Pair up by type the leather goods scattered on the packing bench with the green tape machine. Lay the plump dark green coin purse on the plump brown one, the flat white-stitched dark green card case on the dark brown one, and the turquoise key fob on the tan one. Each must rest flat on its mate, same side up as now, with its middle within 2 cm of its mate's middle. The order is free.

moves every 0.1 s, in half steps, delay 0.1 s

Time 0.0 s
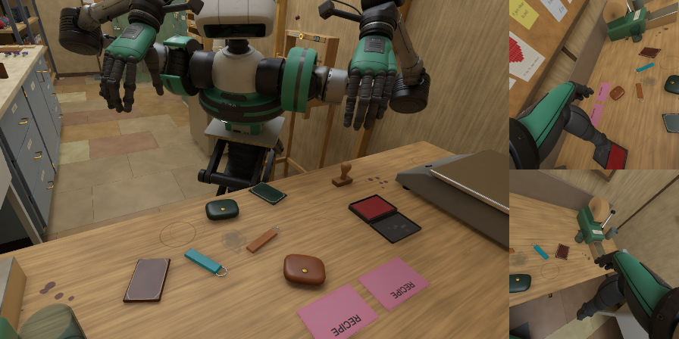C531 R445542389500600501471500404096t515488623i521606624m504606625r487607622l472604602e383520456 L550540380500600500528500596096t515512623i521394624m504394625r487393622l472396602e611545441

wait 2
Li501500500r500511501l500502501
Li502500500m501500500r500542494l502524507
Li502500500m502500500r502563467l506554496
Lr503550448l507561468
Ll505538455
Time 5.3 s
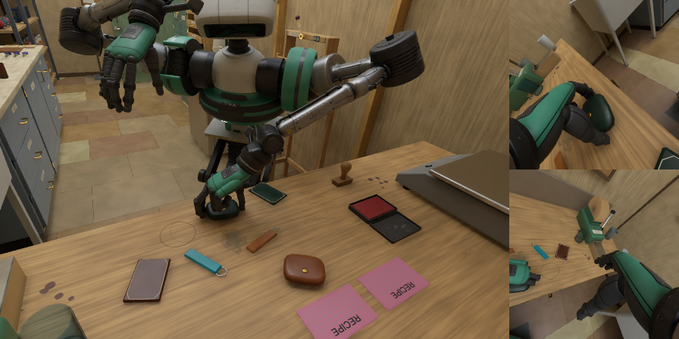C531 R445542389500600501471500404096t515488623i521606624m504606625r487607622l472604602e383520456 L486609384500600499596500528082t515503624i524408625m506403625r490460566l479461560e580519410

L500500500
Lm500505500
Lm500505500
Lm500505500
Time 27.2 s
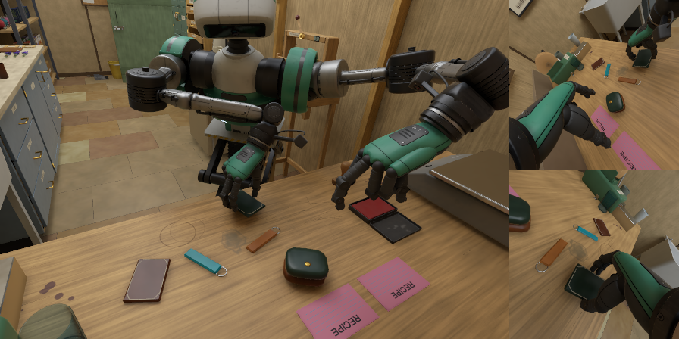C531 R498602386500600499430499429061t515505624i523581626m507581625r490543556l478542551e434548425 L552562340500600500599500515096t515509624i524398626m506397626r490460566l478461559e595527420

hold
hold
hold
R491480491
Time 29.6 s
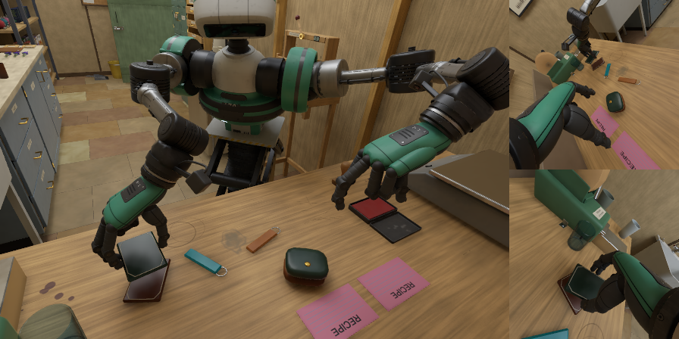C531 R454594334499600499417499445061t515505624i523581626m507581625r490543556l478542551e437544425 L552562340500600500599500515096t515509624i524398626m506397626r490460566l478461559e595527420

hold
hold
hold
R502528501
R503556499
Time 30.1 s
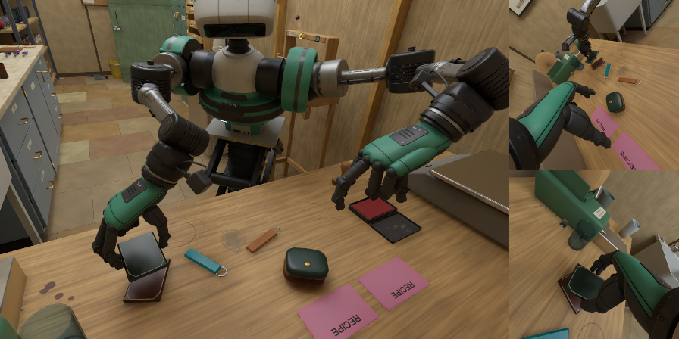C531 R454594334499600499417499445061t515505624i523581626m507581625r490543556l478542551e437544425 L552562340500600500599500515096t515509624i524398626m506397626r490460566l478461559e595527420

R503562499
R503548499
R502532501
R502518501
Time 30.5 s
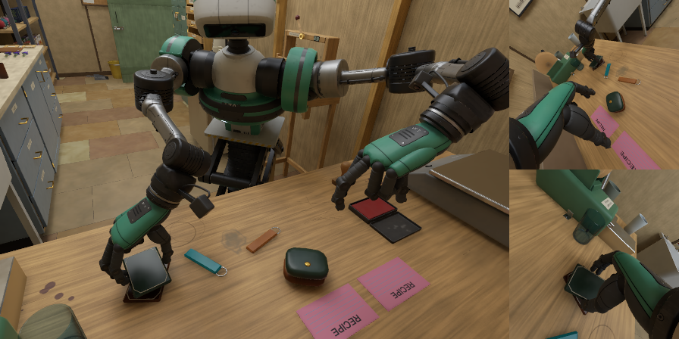C531 R455605334499600500417499445061t515505624i523581626m507581625r490543556l478542551e439549425 L552562340500600500599500515096t515509624i524398626m506397626r490460566l478461559e595527420

R500508500
hold
Ri501496500m499496500
hold
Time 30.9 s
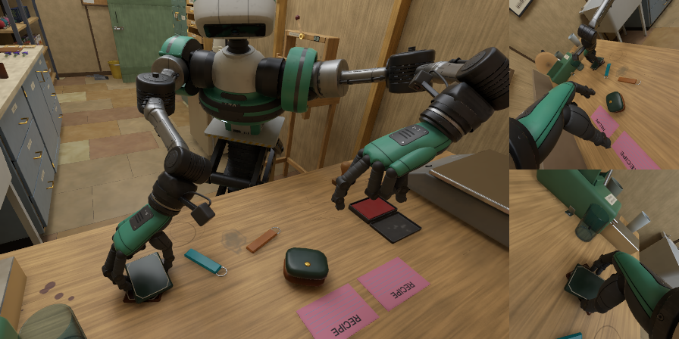C531 R455608334499600499417499445061t515505624i523581626m507581625r490543556l478542551e439551425 L552562340500600500599500515096t515509624i524398626m506397626r490460566l478461559e595527420

hold
hold
R499498502
R499496502
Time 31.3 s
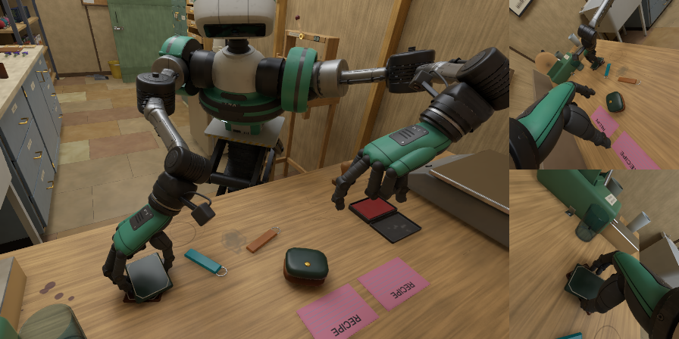C531 R455608334499600499417499445061t515505624i524581626m506581626r490543556l478542551e439551425 L552562340500600500599500515096t515509624i524398626m506397626r490460566l478461559e595527420

hold
hold
hold
Rt500504501i500498500m500498500
Rt500499500i500499500m500499500
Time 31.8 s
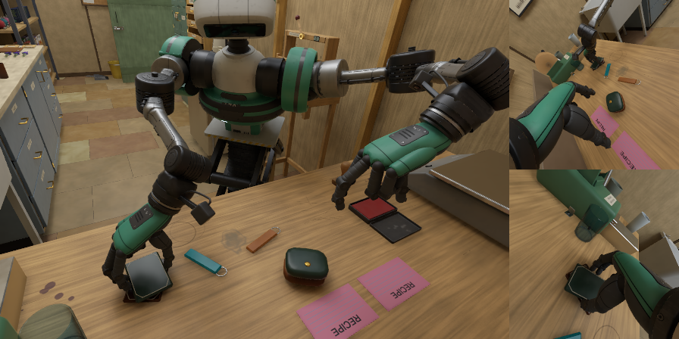C531 R455608334499600499417499445061t515505624i524581626m506581626r490543556l478542551e439550425 L552562340500600500599500515096t515509624i524398626m506397626r490460566l478461559e595527420

Ri500501500m500501500
Rt500499500i500502500m500502500
Rt500498500i500504500m500504500
Rt500494500i500511500m500511500r500498504l501498503
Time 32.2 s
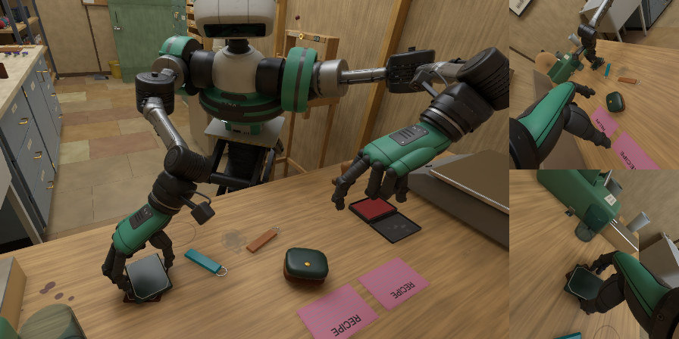C531 R455608334499600499417499445065t514503624i524583626m506583626r490543556l478542551e439550425 L552562340500600500599500515096t515509624i524398626m506397626r490460566l478461559e595527420

Ri499510500r500499504l500499503
Rt501498500r500498507l500499504
Rt501501500r500500504l500499502
Rr500500503l500500502
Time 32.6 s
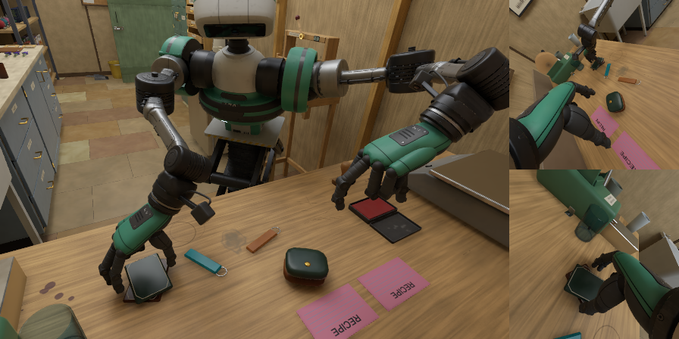C531 R455608334499600499417499445079t515498624i524592626m506593626r490541562l478541555e439550425 L552562340500600500599500515096t515509624i524398626m506397626r490460566l478461559e595527420

R500498500r500500502l501498503
Rt500501500r500500502
R500492500r500500502l501499503
R500484500r500500502
R499470502r500499501
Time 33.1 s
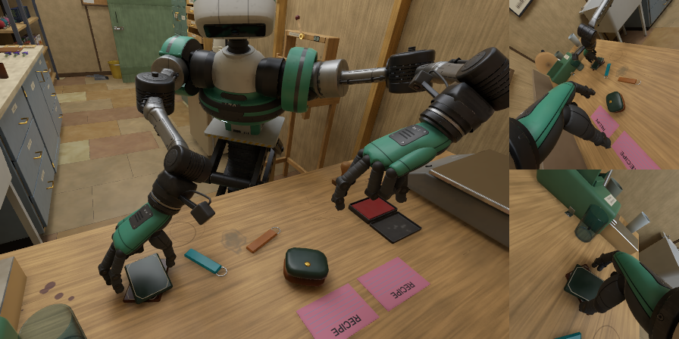C531 R455607334499600499417499445078t515500624i524593626m506593626r490541565l479539559e439550425 L552562340500600500599500515096t515509624i524398626m506397626r490460566l478461559e595527420

R501454503
R501444503
R501442503
R500456500
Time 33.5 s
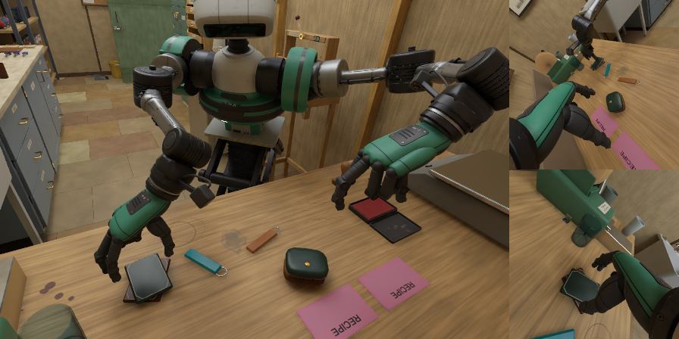C531 R455597334499600499417499445078t515500624i524593626m506593626r490540566l479539559e438544425 L552562340500600500599500515096t515509624i524398626m506397626r490460566l478461559e595527420

R500478500
hold
hold
hold
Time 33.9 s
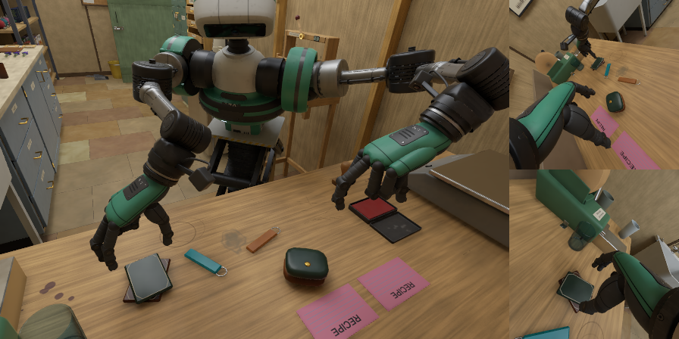C531 R455593334499600499417499445078t515500624i524593626m506593626r490540566l479539559e438543425 L552562340500600500599500515096t515509624i524398626m506397626r490460566l478461559e595527420

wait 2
Rt500499500i499503500m500495499
Rt500495500i497507500m499477491
Rt500491500i494510499m499456470
Rt500490499i493509498m500460455
Rt500493498m501478461
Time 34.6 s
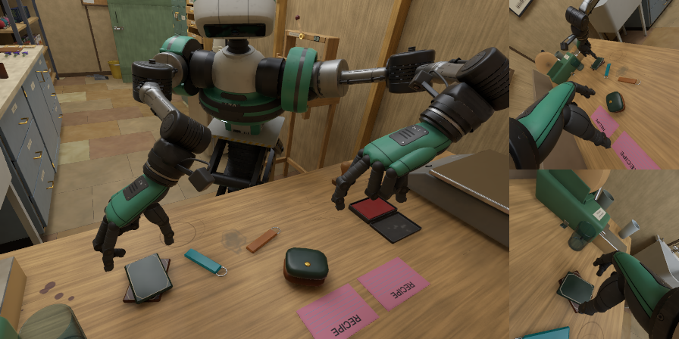C531 R455593334499600499417499445072t515493624i519602625m505556606r490540566l479539560e438543425 L552562340500600500599500515096t515509624i524398626m506397626r490460566l478461559e595527420

Rm501494479
Rm501499493
Rt500499500
hold
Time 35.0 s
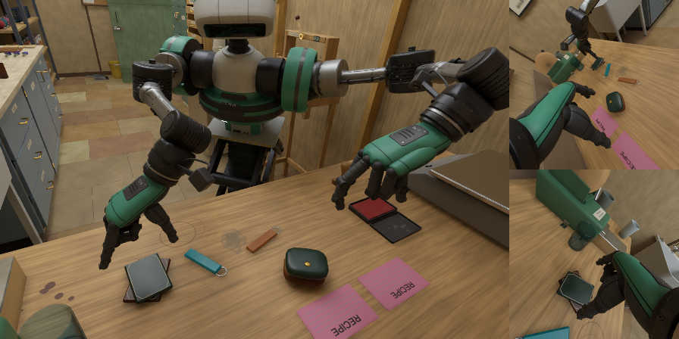C531 R455593334499600499417499445072t515488623i515605624m506544575r490540566l479539559e438543425 L552562340500600500599500515096t515509624i524398626m506397626r490460566l478461559e595527420

R504496502500498500500t500511501i500496501
R511486506500494500500t500516501i500490501
R520480510500488500500t500512501i500489501
R530486516500484500500t500508498i500487496
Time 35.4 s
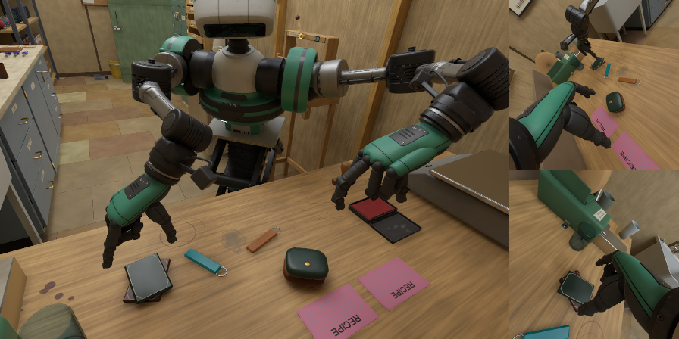C531 R457591334499600499418499442056t515500624i515597625m507544575r490540566l479539560e436542425 L552562340500600500599500515096t515509624i524398626m506397626r490460566l478461559e595527420

R540496519500480500500t500509492i499487488
R542502519502478501500t500513483i500487483
R542508519503478499500i501490487
R540512519501480498500t501509490i501497494
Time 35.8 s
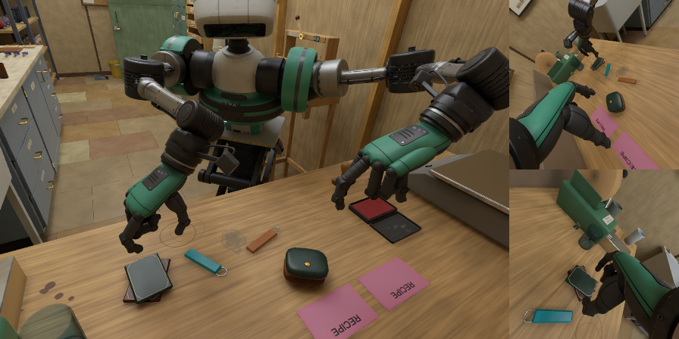C531 R464590338499600499426499432036t516512616i515581614m507544575r490540566l479539560e433541425 L552562340500600500599500515096t515509624i524398626m506397626r490460566l478461559e595527420

R540516519501480498500t501503497i501497499
R540520519500478500500t500503499i500497500
R540526519500478500500i500498499m500500499
R540536519500480500500t500500499i500499500
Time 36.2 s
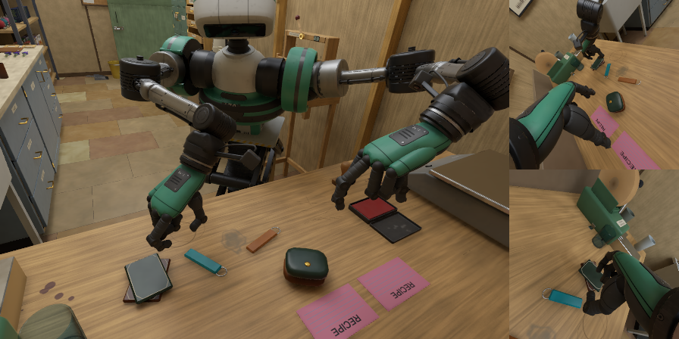C531 R472594342499600500438500422026t516519607i516575608m507544575r490540566l479539560e431542425 L552562340500600500599500515096t515509624i524398626m506397626r490460566l478461559e595527420

R535540516501484498500t500500499i500498500e496536498
R522536509501490498500t500503499i500496499m500500498r500500498l500501498e498542499
R509526505500496500500t500499500i500499500m500500501r500500501l501500500
R502512501t500500501i500501500r500500501l500500501
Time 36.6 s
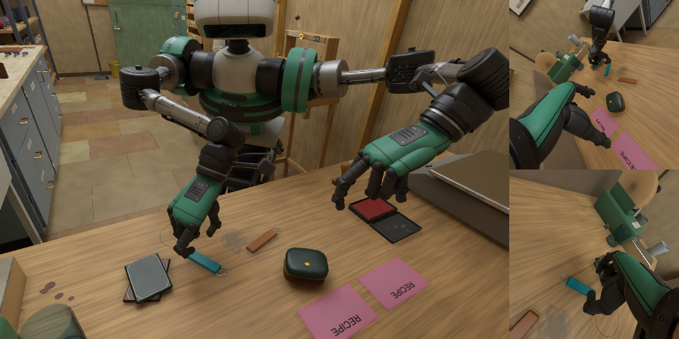C531 R480602345500600500448500415022t516520606i517572607m507544573r490540565l478539558e430549425 L552562340500600500599500515096t515509624i524398626m506397626r490460566l478461559e595527420

Rr500500501
Rt500501500
hold
R501506503
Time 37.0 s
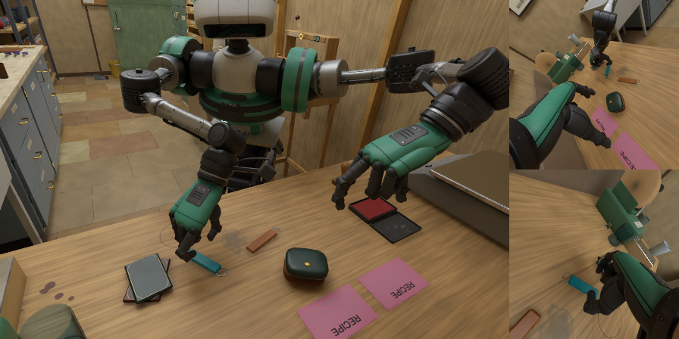C531 R480603345500600500448500415024t516520606i517573607m507544575r490540566l478539560e430549425 L552562340500600500599500515096t515509624i524398626m506397626r490460566l478461559e595527420

R503522504
R502536505
R502540505
R501536503
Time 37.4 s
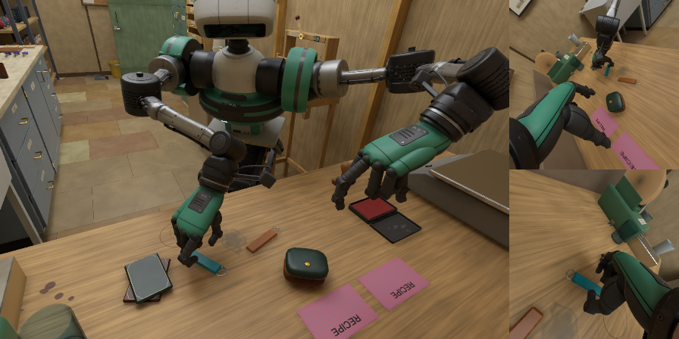C531 R480610346500600500448500415023t516521606i517573607m507544575r490540566l478539560e430552425 L552562340500600500599500515096t515509624i524398626m506397626r490460566l478461559e595527420

R502528501500498500500
R500518500
R497512501e500514500
R497508501e499516502
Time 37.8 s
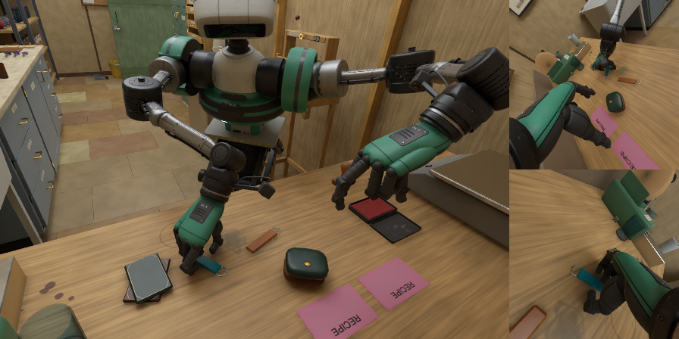C531 R480614346500600500449500414023t516521606i517573607m507544575r490540566l478539560e431555425 L552562340500600500599500515096t515509624i524398626m506397626r490460566l478461559e595527420

hold
R500500500
hold
hold
hold
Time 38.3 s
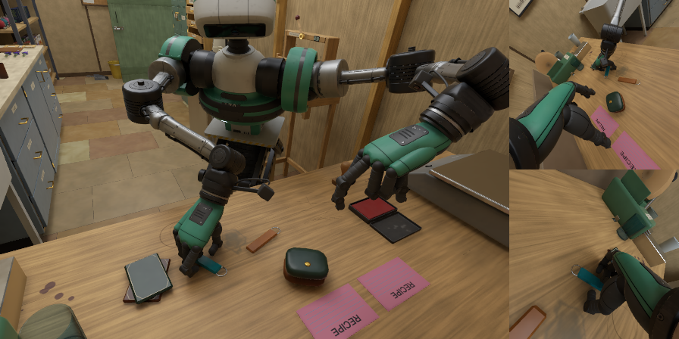C531 R480615346500600500449500414023t516521606i517573608m507544575r490540566l478539560e431556426 L552562340500600500599500515096t515509624i524398626m506397626r490460566l478461559e595527420

hold
hold
Ri500500501
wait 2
Rt501504500i500496500
R502500501t501505500i501495500
R502498501i501495500
R500498500i500495500
Rt500502500i500495500
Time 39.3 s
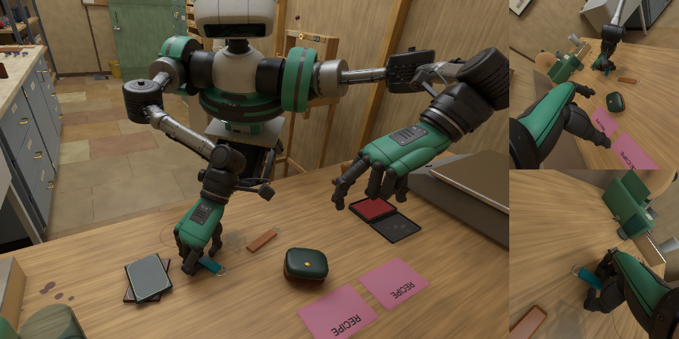C531 R480615346500600500449500414017t517525606i517569608m507544575r490540566l478539560e431556426 L552562340500600500599500515096t515509624i524398626m506397626r490460566l478461559e595527420

Ri500495500
Rt501503500i501495500
Rt501503500i501495500
Rt500500499i500499499m500500499
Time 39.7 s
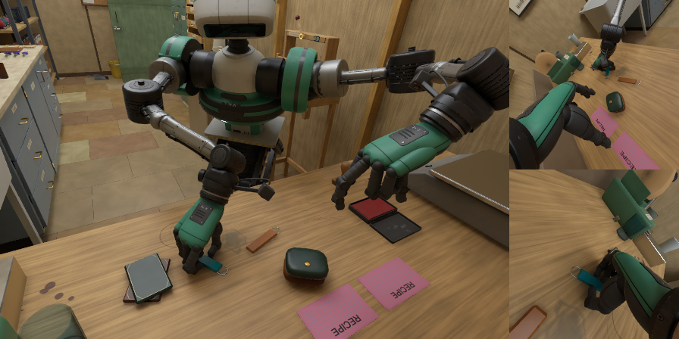C531 R480615346500600500449500414011t518527607i518563608m507544575r490540566l478539560e431556426 L552562340500600500599500515096t515509624i524398626m506397626r490460566l478461559e595527420

Rt499502499i500497498m500500497r500501498l501500498
Rt500503499r500500497
Rt500504499i501496499m500500497r500500497l501500497
R499494502m500500497r500500497
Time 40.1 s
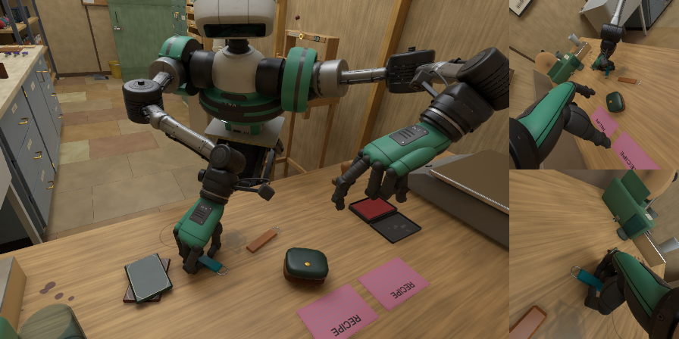C531 R480615346500600500449500414010t517528606i518563608m507544572r490540564l479539558e431556426 L552562340500600500599500515096t515509624i524398626m506397626r490460566l478461559e595527420

R500488500i501495498m500500497r500500497l501500497
R500480500m500500497r500500497
R502470501m500500497r500500497l500500498
R499454502
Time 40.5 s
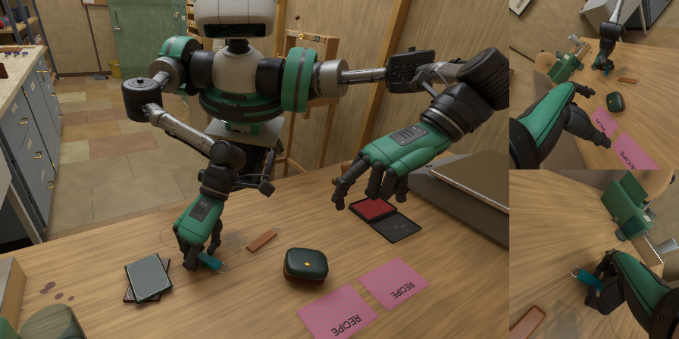C531 R480611346500600500449500414010t517529607i518563608m507544568r490540560l479539555e430554425 L552562340500600500599500515096t515509624i524398626m506397626r490460566l478461559e595527420

R501446503m500500497r500501498l500501498
R502462501
hold
Rr500501499l500501499
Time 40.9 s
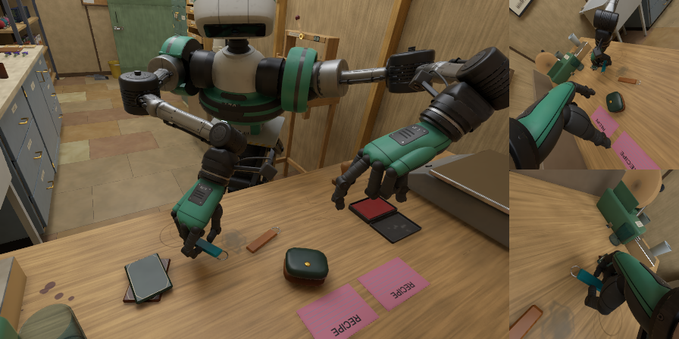C531 R480603346500600500449500414010t518529607i518563608m507544565r490541558l479540553e430550425 L552562340500600500599500515096t515509624i524398626m506397626r490460566l478461559e595527420

hold
R499496502
R506480505500492500500
R514464507500484500500
R521462511500474500500
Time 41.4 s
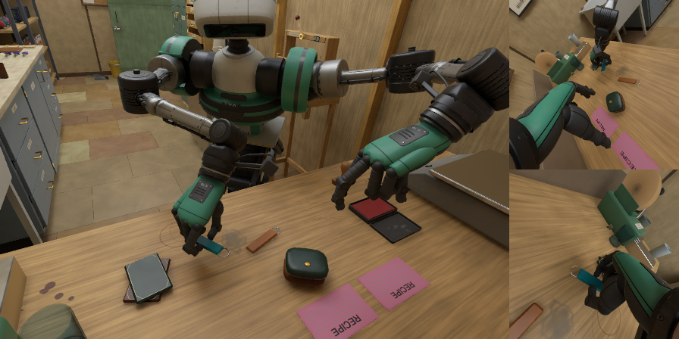C531 R482600347500600500454500411010t518529607i518563608m507544565r490542558l478541552e429548425 L552562340500600500599500515096t515509624i524398626m506397626r490460566l478461559e595527420

R525470513500466500500
R527478514500464500500
R528484515500464500500
R530488516500464500500
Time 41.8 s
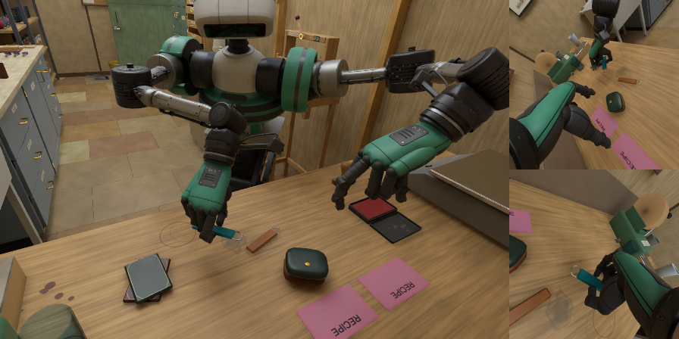C531 R487595349499600500474500403010t518529607i518563608m507544565r490542558l478541552e425546426 L552562340500600500599500515096t515509624i524398626m506397626r490460566l478461559e595527420

R528490515500464500500
R527492514500464500500
R528494515500464500500
R528496515500464500500
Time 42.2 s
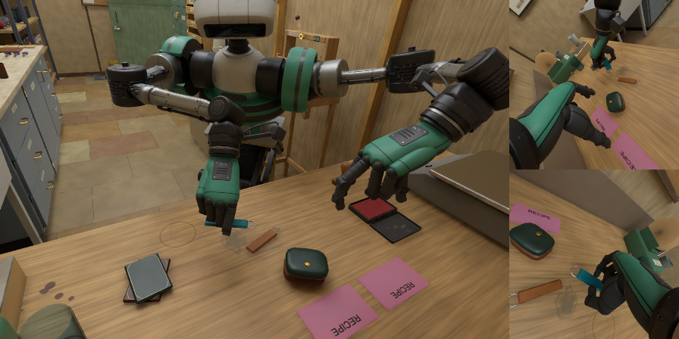C531 R493593352499600500501500400010t518529607i518563608m507544565r490542558l478541552e423546426 L552562340500600500599500515096t515509624i524398626m506397626r490460566l478461559e595527420

R528498515501464498500
R528498515501464498500
R528500515500464500500
R528500515500464500500
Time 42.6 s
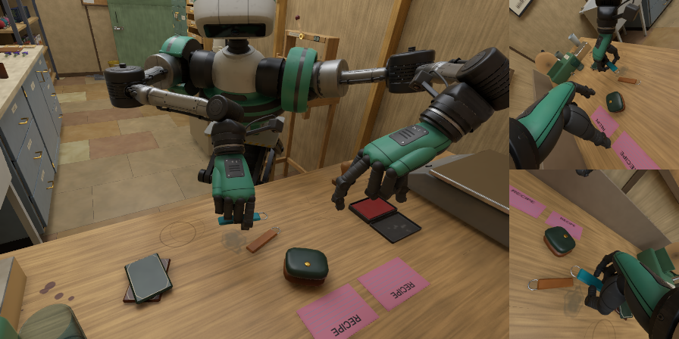C531 R499593355499600500527500404010t518529607i518563608m507544565r490542558l478541552e421547427 L552562340500600500599500515096t515509624i524398626m506397626r490460566l478461559e595527420

R528502515500464500500
R528504515500464500500
R528508515500464500500
R528512515501464498500
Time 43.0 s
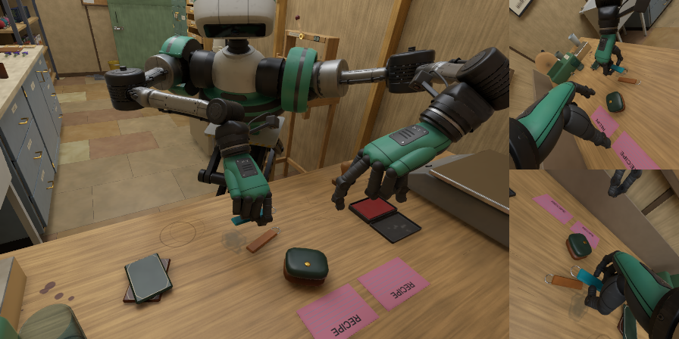C531 R505594359499600500552500415010t518529607i518563608m507544565r490542558l478541552e422548426 L552562340500600500599500515096t515509624i524398626m506397626r490460566l478461559e595527420

R527516514501466498500
R521520511500472500500
R516524508500480500500
R507516504500490500500
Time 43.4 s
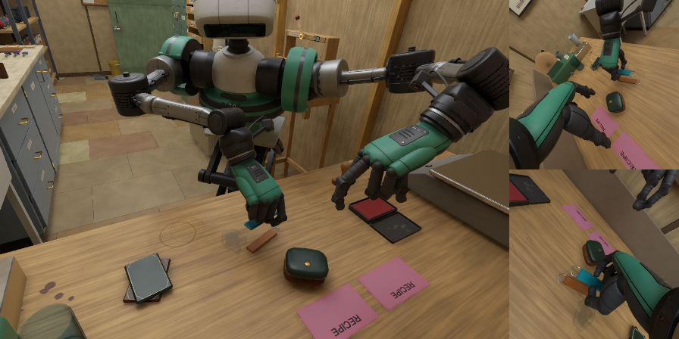C531 R510598361499600500570500429010t518529607i518563608m507544565r490542558l478541552e423552426 L552562340500600500599500515096t515509624i524398626m506397626r490460566l478461559e595527420

R501506503
hold
hold
R499528502
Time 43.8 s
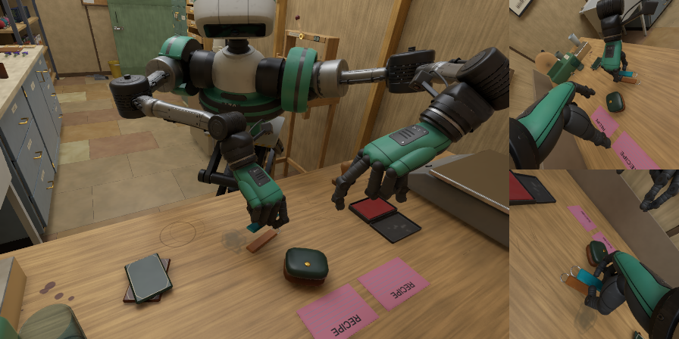C531 R511599362499600500572500431010t518529607i518563608m507544565r490542558l478541552e424553426 L552562340500600500599500515096t515509624i524398626m506397626r490460566l478461559e595527420

R499558502
R499562502
R500548500
R500530500
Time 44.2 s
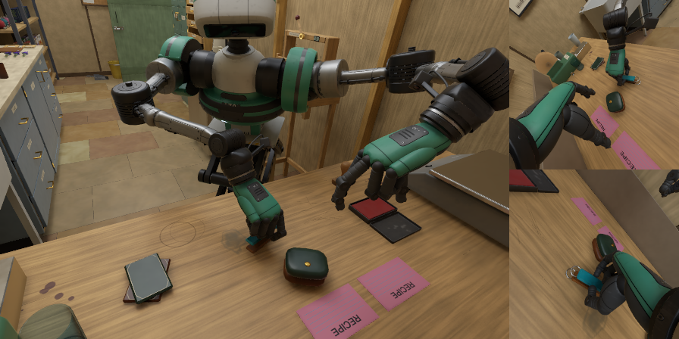C531 R511609362499600500572500431010t518529607i518563608m507544565r490542558l478541552e424557427 L552562340500600500599500515096t515509624i524398626m506397626r490460566l478461559e595527420

R499520502
hold
hold
R500502500
hold
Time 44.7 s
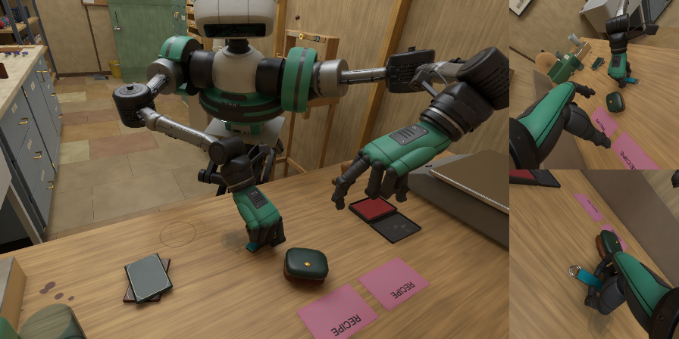C531 R511613362500600500572500431010t518529606i518564608m507544565r490542558l478541552e424559427 L552562340500600500599500515096t515509624i524398626m506397626r490460566l478461559e595527420

hold
Rr499501500
Rt499501499i500497499
Rt500499500i500500501r500499500
R500500500i500501500r501499500
Rt500498500i500502500
Rt500497500i500503499
Rt500496500i500504500
Rt499492501i499508499m500499504r499500503l500499502
Rt499495500m500500506r499499504l501497503
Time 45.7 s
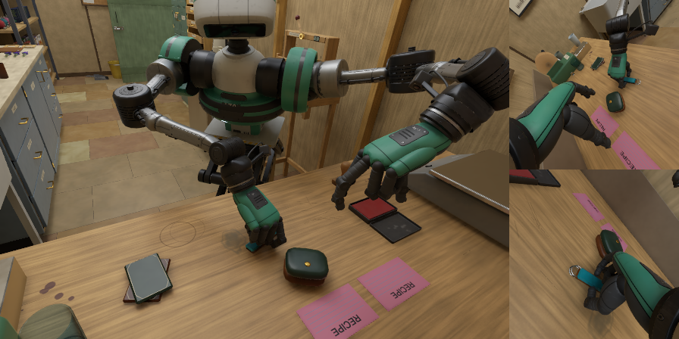C531 R511613362499600500572500431017t517524606i518568608m507544565r491541558l478541552e424559427 L552562340500600500599500515096t515509624i524398626m506397626r490460566l478461559e595527420

Rm500500506l500499505
Rm500500505r500500502
Rm500500504r500500502l500500503
R500498500r500500502
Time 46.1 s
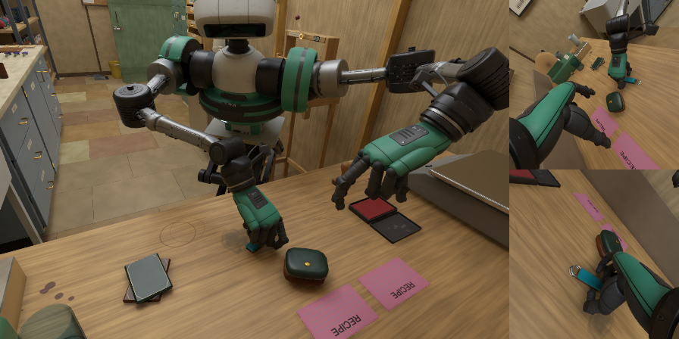C531 R511613362499600500572500431023t517520606i517574607m507543572r490540562l478539557e424559427 L552562340500600500599500515096t515509624i524398626m506397626r490460566l478461559e595527420

R500492500r500500502l501500502
R499482502r500500502
R499468502r500500502e498494499
R500452500
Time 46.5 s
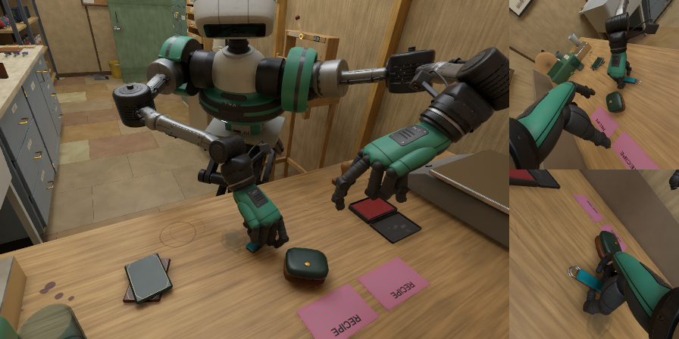C531 R511611362499600500572500431024t517520606i517574607m507544574r490540564l479539559e424559427 L552562340500600500599500515096t515509624i524398626m506397626r490460566l478461559e595527420

R502436505r500500501
R504422513
R508416524
R511418535
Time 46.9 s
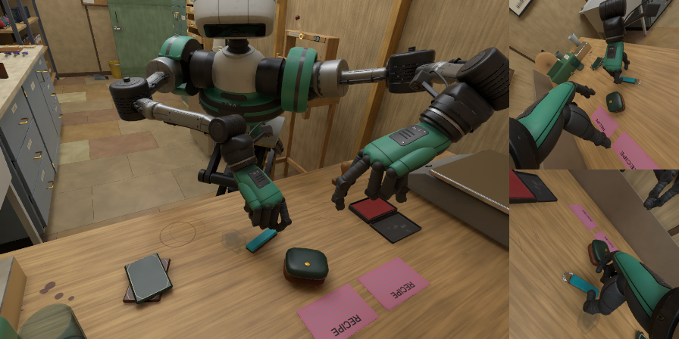C531 R511596363499600500572500431024t517520606i517574607m507544574r490540566l479539559e423551426 L552562340500600500599500515096t515509624i524398626m506397626r490460566l478461559e595527420

R513432540
R510452537
R506472523
hold
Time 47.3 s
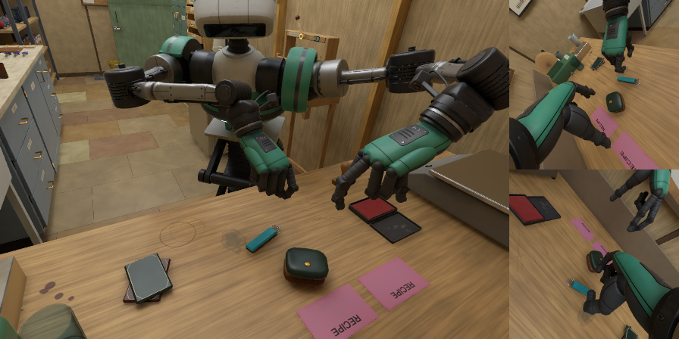C531 R513583371499600499572500431024t517520606i517574607m507544574r490540566l479539559e421546426 L552562340500600500599500515096t515509624i524398626m506397626r490460566l478461559e595527420

hold
hold
R502500501
hold
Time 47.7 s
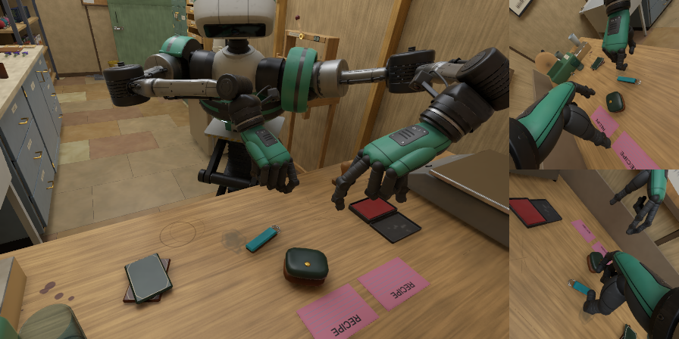C531 R513583371499600500572500431024t517520606i517574607m507544574r490540566l479539559e422546426 L552562340500600500599500515096t515509624i524398626m506397626r490460566l478461559e595527420

hold
hold
hold
hold
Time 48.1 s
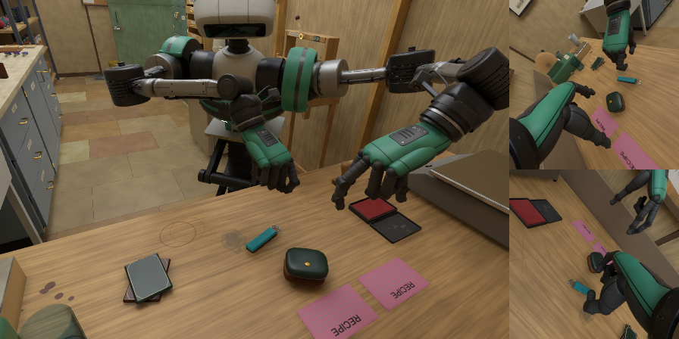C531 R514583371499600500572500431024t517520606i517574607m507544574r490540566l479539559e422546426 L552562340500600500599500515096t515509624i524398626m506397626r490460566l478461559e595527420

hold
hold
hold
hold
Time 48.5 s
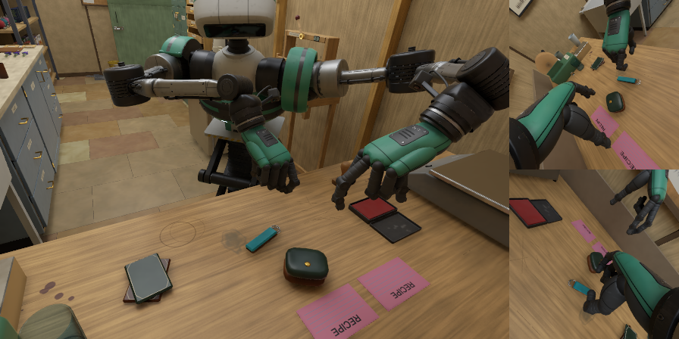C531 R514583371499600500572500431024t517520606i517574607m507544574r490540566l479539559e422546426 L552562340500600500599500515096t515509624i524398626m506397626r490460566l478461559e595527420

done
